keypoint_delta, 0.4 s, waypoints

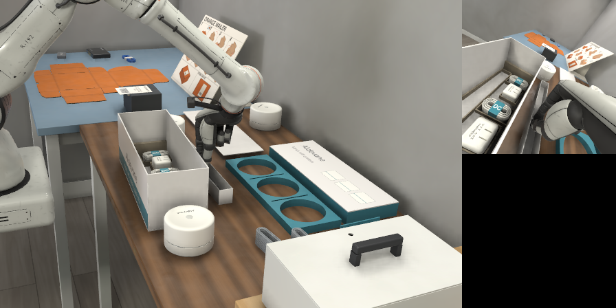R -48 615 1325, -12 99 -4, -30 0 95, 0, tips 21 57 177, 23 75 178, 9 62 91, -14 58 81, -31 59 74. Base. Camera 655, 2 41 91, 100 -5 0

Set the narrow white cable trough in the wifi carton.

R501476500501499495498499504t501514495i502485494m500502497r499502498l500501499 B500500500
